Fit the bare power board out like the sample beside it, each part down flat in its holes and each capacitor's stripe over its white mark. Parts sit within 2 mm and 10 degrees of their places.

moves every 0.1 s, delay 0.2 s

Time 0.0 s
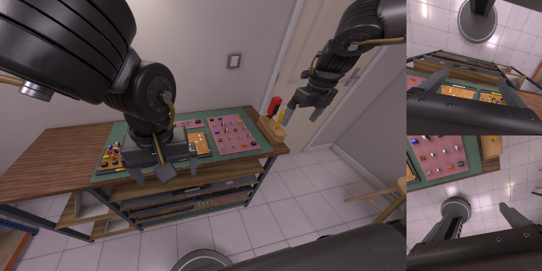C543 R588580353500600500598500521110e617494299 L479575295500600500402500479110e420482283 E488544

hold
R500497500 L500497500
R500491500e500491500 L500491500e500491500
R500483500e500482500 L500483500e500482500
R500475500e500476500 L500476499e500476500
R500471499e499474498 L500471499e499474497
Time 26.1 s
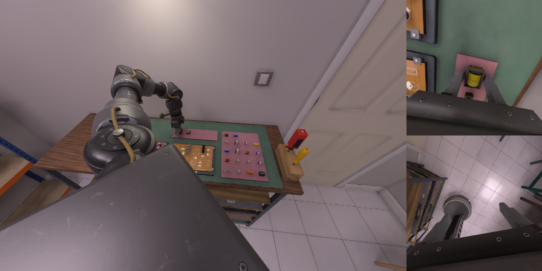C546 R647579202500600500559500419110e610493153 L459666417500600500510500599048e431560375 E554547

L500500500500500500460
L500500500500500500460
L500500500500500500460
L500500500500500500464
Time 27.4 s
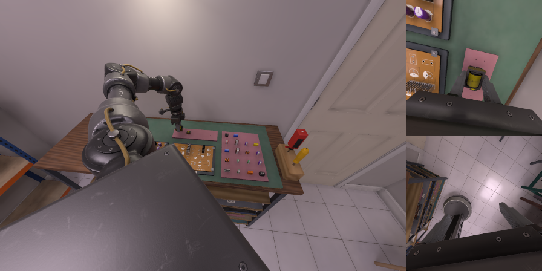C546 R647579202500600500559500419110e610493153 L465652408500600501510499599035e424556373 E554547

L539497446
L538501447e515499508
L535503451e521498510
L530506458
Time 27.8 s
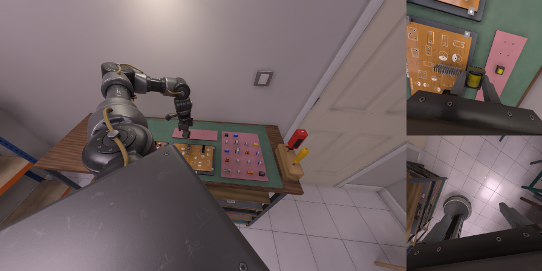C546 R647579202500600500559500419110e610493153 L478651390500600501510499599035e426556374 E554547

L524509467
L515515478
L508520488
L502520495
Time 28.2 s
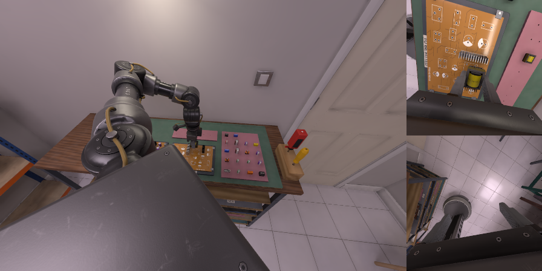C546 R647580202500600500559500419110e610493153 L488655376500600500510500599035e435557377 E554547

L500515499
L500508500
L500503500
hold
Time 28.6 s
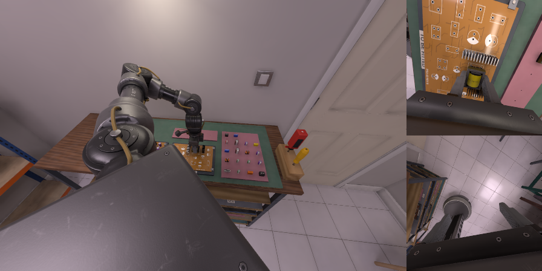C546 R647579202500600500559500419110e610493153 L489661375500600500510500599035e437559378 E554547

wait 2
L500501500
L500502500
L500505500
L500507500
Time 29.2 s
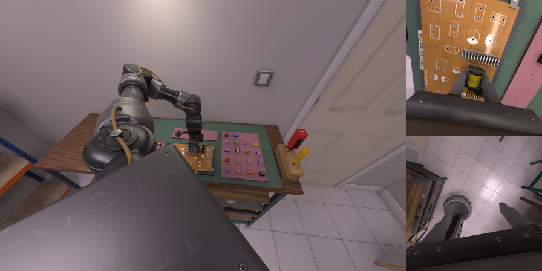C546 R647579202500600500559500419110e610493153 L489661375500600500510500599035e437560378 E554547

L500506500
hold
hold
L500501500500500500510
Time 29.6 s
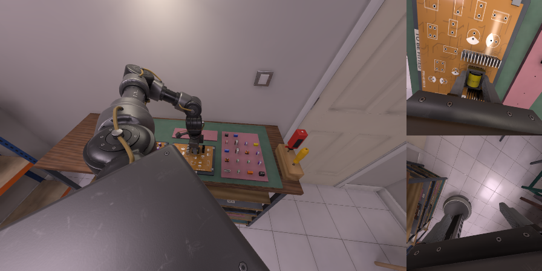C546 R647579202500600500559500419110e610493153 L489663376500600500510500599035e438560378 E554547

L500501500500500500506
hold
hold
L500497500
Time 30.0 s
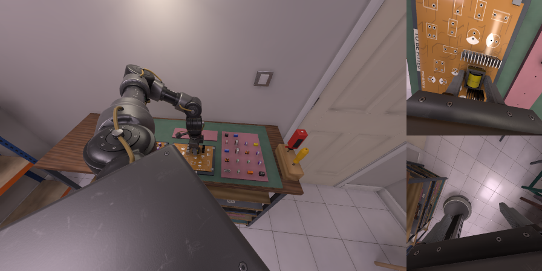C546 R647579202500600500559500419110e610493153 L489664376500600500510500599041e438560378 E554547

L500488500
L500478500
L498474504
L496474511
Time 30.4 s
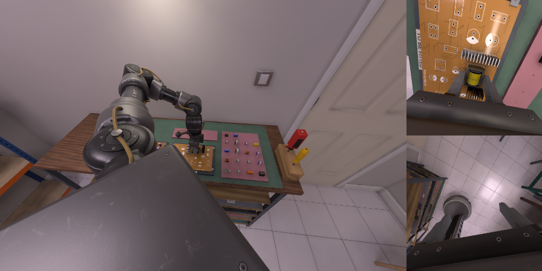C546 R647579202500600500559500419110e610493153 L489658376500600500510500599041e437559378 E554547

L491481526
L485488541500500500492
L480494555
L478499562e498497500
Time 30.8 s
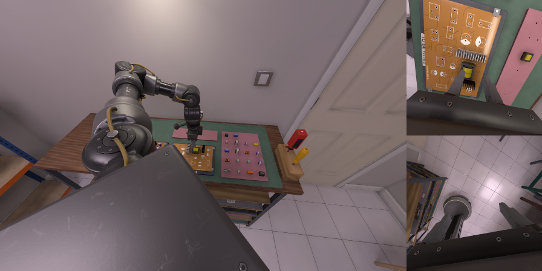C546 R647580202500600500559500419110e610493153 L486651385500600500510500599041e432556376 E554547

L479505559e507498504
L482509553
L486516541
L491521528
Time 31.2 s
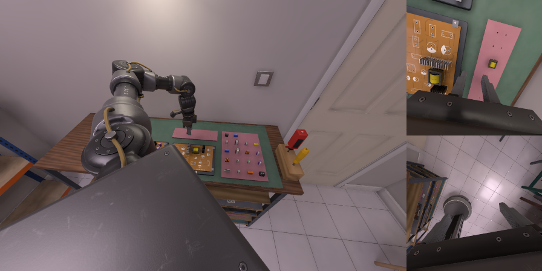C546 R647579202500600500559500419110e610493153 L478652408501600500510500599033e433556376 E554547

L495521515
L498517506
L499510501
hold
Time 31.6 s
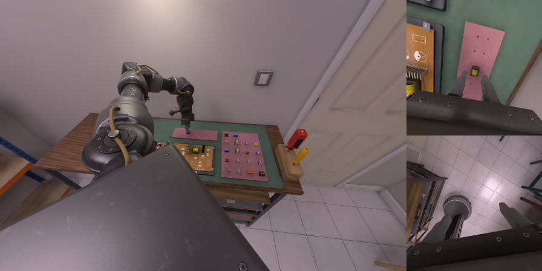C546 R647579202500600500559500419110e610493152 L475661415500600500510500599033e438559378 E554547

hold
hold
hold
L500508500
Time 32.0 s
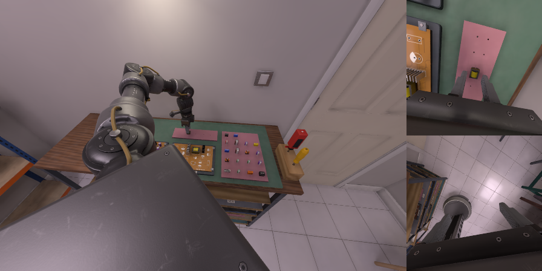C546 R647579202500600500559500419110e610493153 L475661416500600500510500599033e438559378 E554547

L500515500
L500516500
L501511500
L501505500500500500500
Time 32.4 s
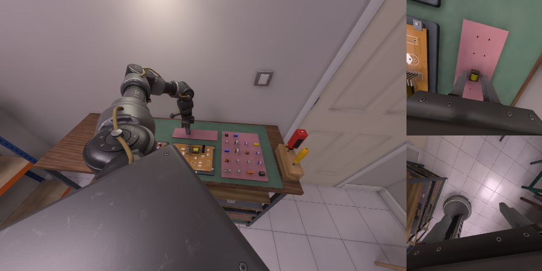C546 R647579202500600500559500419110e610493153 L475665416500600500510500599033e440561379 E554547

hold
hold
L499499500500500500467
hold
L500500500
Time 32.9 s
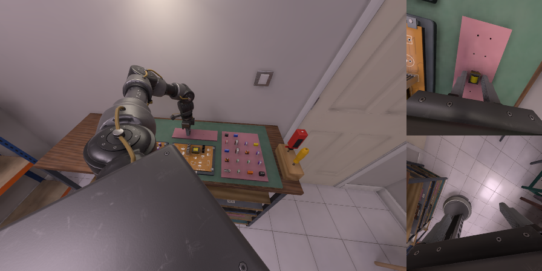C546 R647579202500600500559500419110e610493153 L475667416500600500510500599033e441561379 E554547

hold
hold
hold
hold
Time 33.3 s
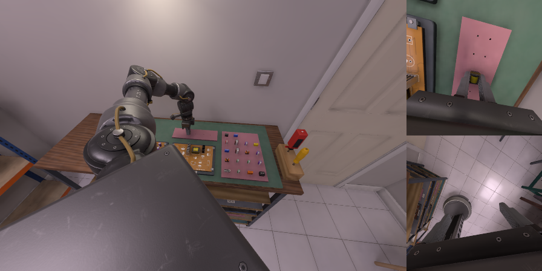C546 R647579202500600500559500419110e610493153 L475667416500600500510500599020e441561379 E554547

hold
L500490500
L500479498
L502470489
L505470475
L508476458
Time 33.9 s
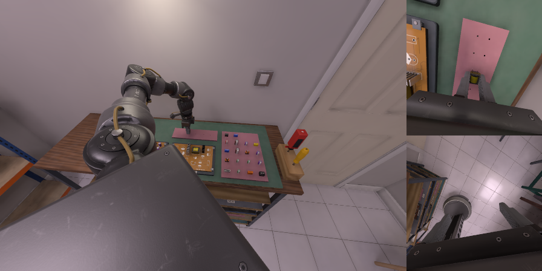C546 R647579202500600500559500419110e610493152 L475662415500600500510500599020e437559378 E554547

L510484444
L511493435
L512498433
L513501431e500499501
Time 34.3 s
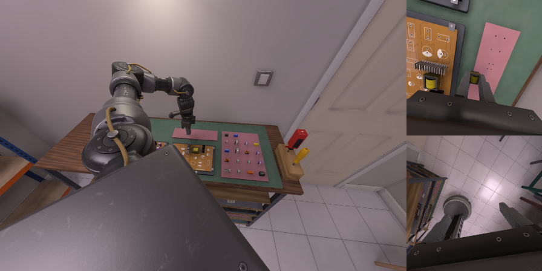C546 R647579202500600500559500419110e610493153 L479653395500600501510499599020e428557375 E554547

L512501434
L511504440
L509508447
L507513459
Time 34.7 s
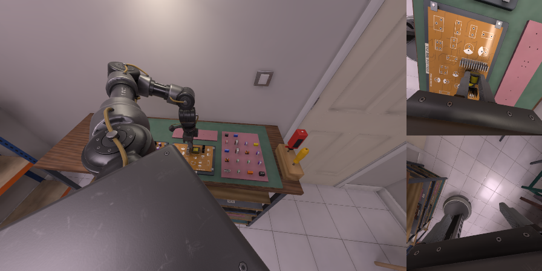C546 R647579202500600500559500419110e610493153 L483653371500600501510499599020e430557375 E554547

L506517471
L503518484
L501514494
L500508499
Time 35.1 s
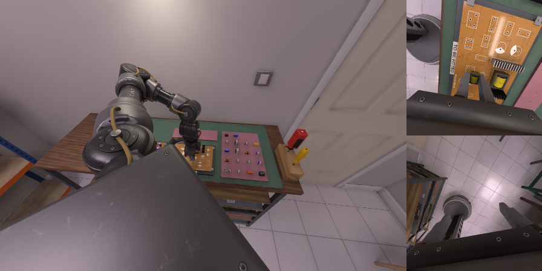C546 R647579202500600500559500419110e610493153 L486659356500600500510500599020e437561378 E554547

L499503500
hold
L500500500
hold
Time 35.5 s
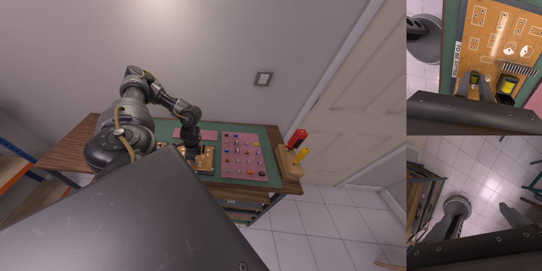C546 R647579202500600500559500419110e610493153 L486661356500600500510500599020e438561378 E554547

hold
L500501500
L500502500
L500506500
L500508500
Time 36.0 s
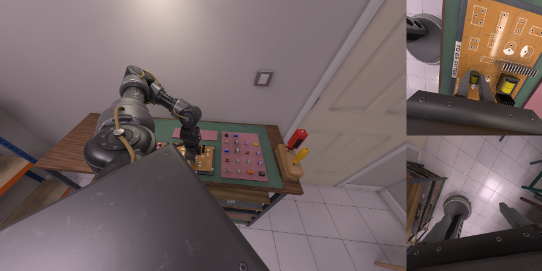C546 R647579202500600500559500419110e610493153 L486662356500600500510500599020e438562378 E554547

L500506500
hold
hold
L500501500500500500510
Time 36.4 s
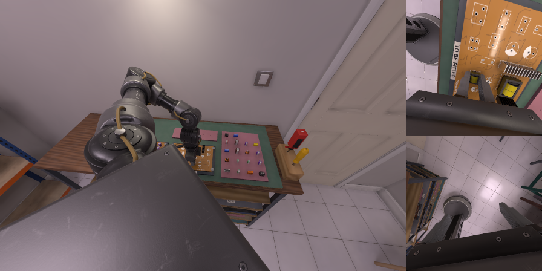C546 R647579202500600500559500419110e610493153 L486664356500600500510500599020e439563378 E554547

L500501500500500500506
hold
hold
hold
hold
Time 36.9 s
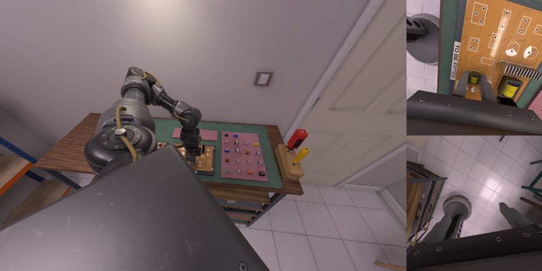C546 R647579202500600500559500419110e610493153 L486664356500600500510500599026e439563378 E554547

L501489500
L503479501
L513478505e509489503
L525483511e522489507
L542489519
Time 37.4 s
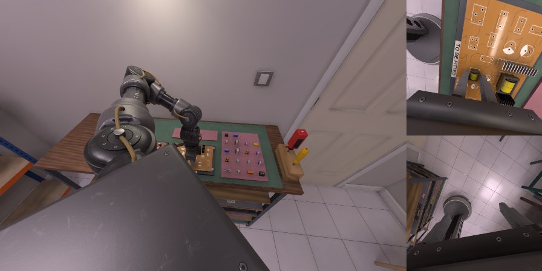C546 R647579202500600500559500419110e610493153 L487659356500600500510500599026e439560378 E554547

L555494524500500500497
L564498528
L565500528
L561501527e557500501
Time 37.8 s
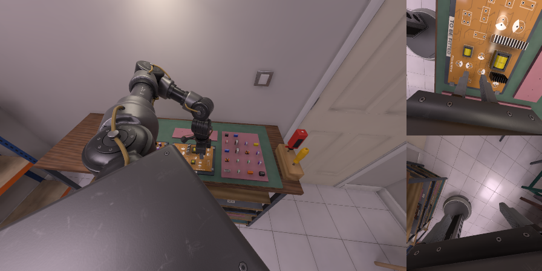C546 R647579202500600500559500419110e610493153 L504655364500600500510500599025e456558382 E554547

L554502523e552499499
L543506519
L533510515
L521511509
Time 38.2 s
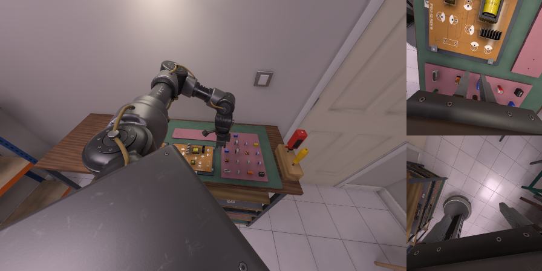C546 R647579202500600500559500419110e609493153 L528655374500600500510500599023e477558382 E554547

L510513504
L502509501
hold
hold
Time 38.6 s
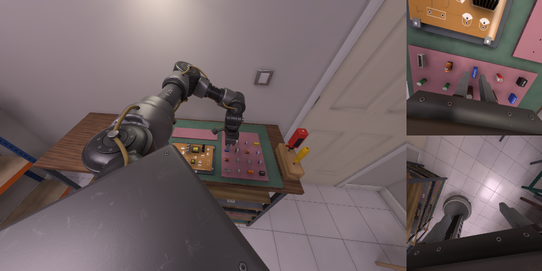C546 R647578202500600500559500419110e609492153 L535659377500600500510500599023e483560381 E554547

hold
L500508500
L500515500
L499516500
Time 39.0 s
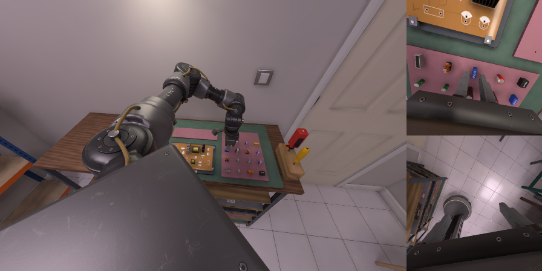C546 R647578202500600500559500419110e609492153 L535660377500600500510500599023e483560381 E554547

L500510501
L500504500500500500500
hold
hold
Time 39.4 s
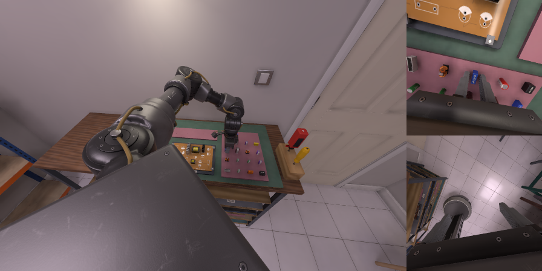C546 R647578202500600500559500419110e609492153 L535665377500600500510500599023e483563380 E554547

L500500500500500500477
hold
hold
hold
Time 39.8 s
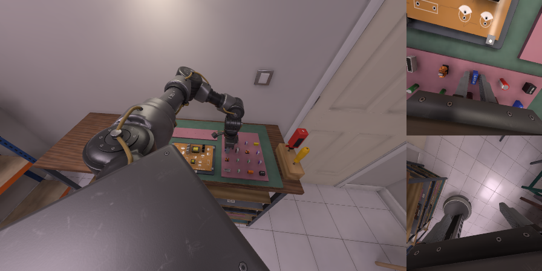C546 R647578202500600500559500419110e609492153 L535665377500600500510500599018e484563380 E554547

hold
hold
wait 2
L499489500
L497478500500498500500
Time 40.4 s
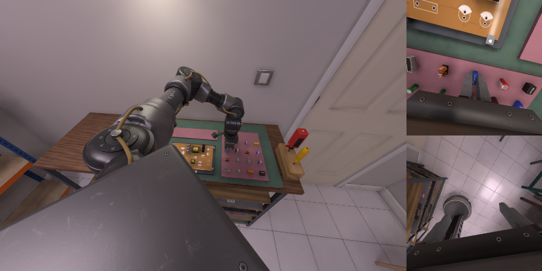C546 R647578202500600500559500419110e609492153 L535665377500600500510500599010e484563380 E554547

L488470501500493500500
L475471502500485500500
L457477503500475500500
L442485505500466500500e443492503
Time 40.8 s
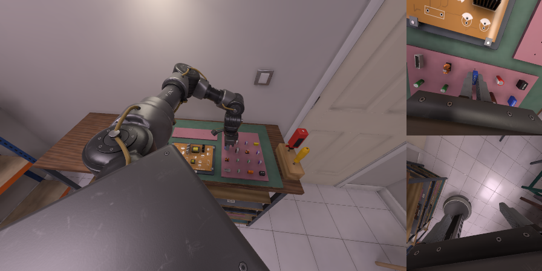C546 R647578202500600500559500419110e609492153 L530655378500600500501500600010e476558382 E554547

L433493505499461500500e436495499
L430498505499459500500
L429500505499458500500
L429500505500458500500
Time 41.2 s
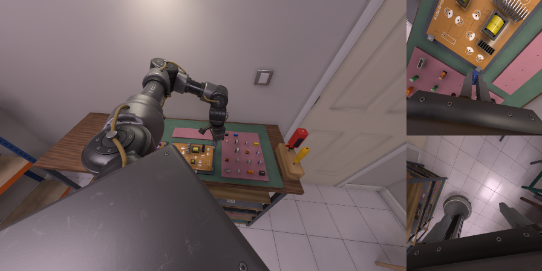C546 R647578202500600500559500419110e609492153 L510651379500600500459500591010e452556381 E554547

L431500505500458501500
L434501505500460501500
L439504504500463500500
L448507504500469500500
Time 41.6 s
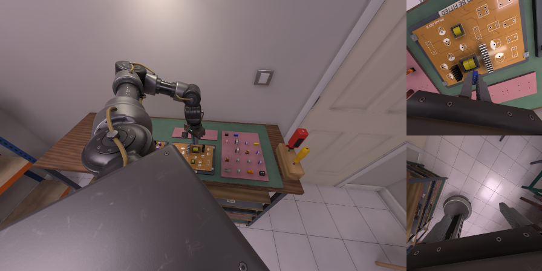C546 R647578202500600500559500419110e609492153 L482651381500600500415500553010e425556373 E554547

L459513503500476500500
L471517503500483500500
L484517502500490500500
L494514501
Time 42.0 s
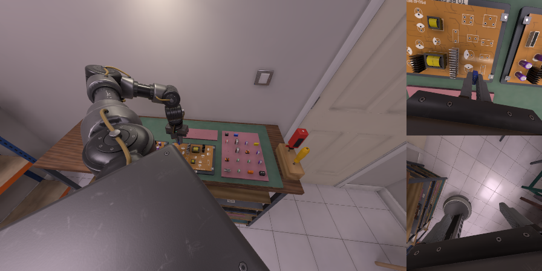C546 R647578202500600500559500419110e610492153 L461656383500600500401500514010e412556366 E554547

L499508500
L500503500
hold
hold
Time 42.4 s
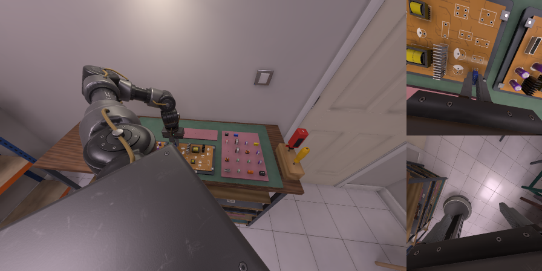C546 R647578202500600500559500419110e609492153 L459660383500600500400500510010e412556365 E554547

L500501500
L500503500
L500506499
L500508499
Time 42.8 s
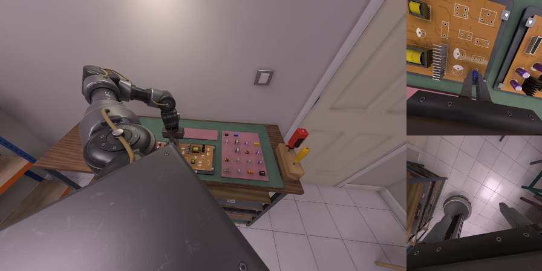C546 R647578202500600500559500419110e609492153 L460660383500600500401500510010e412557366 E554547

hold
L500502500
hold
hold
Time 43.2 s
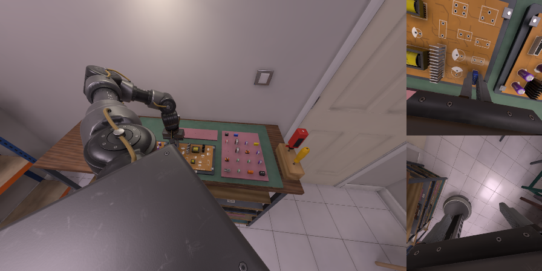C546 R647578202500600500559500419110e609492153 L460662383500600500401500510010e413557366 E554547

L500500500500500500510
L500500500500500500506
hold
hold
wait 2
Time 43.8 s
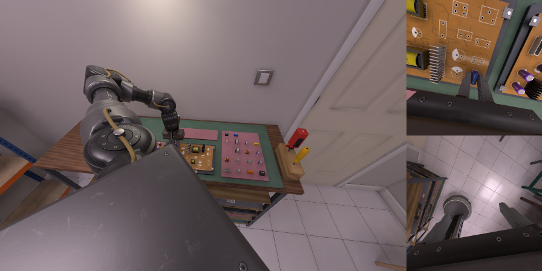C546 R647578202500600500559500419110e609492153 L460663383500600500401500510016e413557366 E554547

L500495500
L500484500
L505477498500503500500
L513477496500508500500
L526483492500516500500
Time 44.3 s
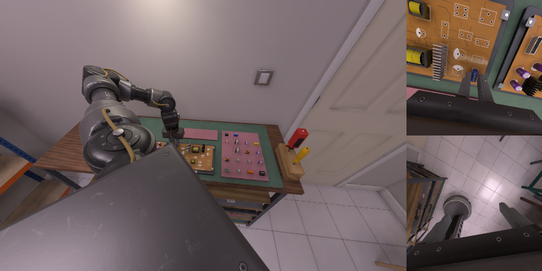C546 R647578202500600500559500419110e609492153 L461656383500600500401500513016e411556365 E554547

L542489488500525501500
L556494484500533501509
L565498481500539500500e559501530
L568500479500541500500e568501527
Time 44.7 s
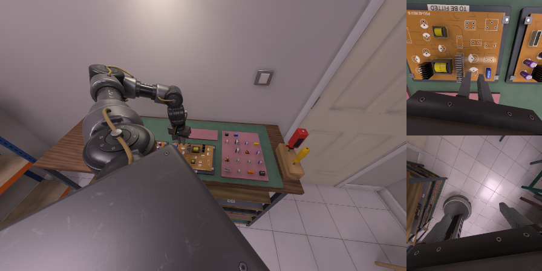C546 R647578202500600500559500419110e609492153 L478652378500600500412500548018e422557371 E554547

L570499479500543500500e573499524
L569500478499542500500
L569500479500542500500
L564500480500539500500
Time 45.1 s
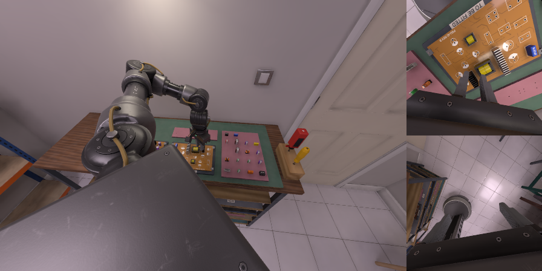C546 R647578202500600500559500419110e609492153 L502652370500600500447500585025e449557381 E554547

L557502482500535500500
L548505485500529500500
L539508488500524499500
L527511491500517499500
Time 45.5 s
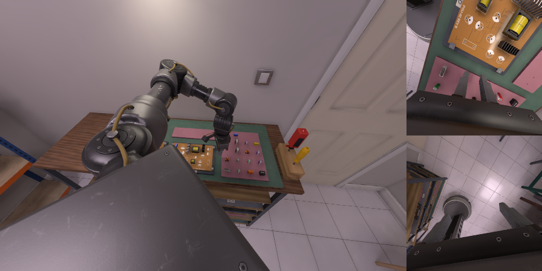C546 R647578202500600500559500419110e609492153 L526653363499600500494500600025e475558382 E554547

L514512496500509499500e516504497
L505510499500503500500
L501505500
hold
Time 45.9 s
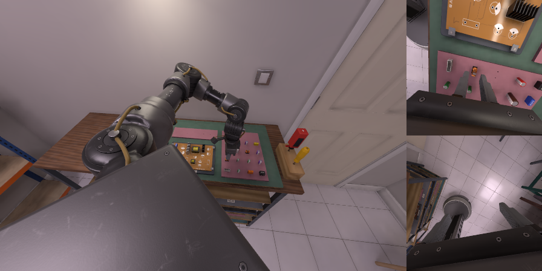C546 R647578202500600500559500419110e609492153 L534658361500600500510500600025e484560380 E554547

L499500500
hold
L500502500
L500510500
L500518500
